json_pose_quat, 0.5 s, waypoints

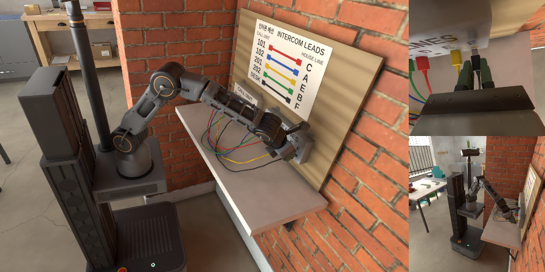R 604 -247 116, 62 8 -78, 12 -99 0, 17. Base. Camera 116 -806 679, 24 77 -59, 96 -26 5
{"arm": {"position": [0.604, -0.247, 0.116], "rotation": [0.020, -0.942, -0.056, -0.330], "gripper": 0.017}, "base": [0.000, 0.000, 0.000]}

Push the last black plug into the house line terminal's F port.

{"arm": {"position": [0.615, -0.245, 0.116], "rotation": [0.018, -0.941, -0.057, -0.334], "gripper": 0.000}}
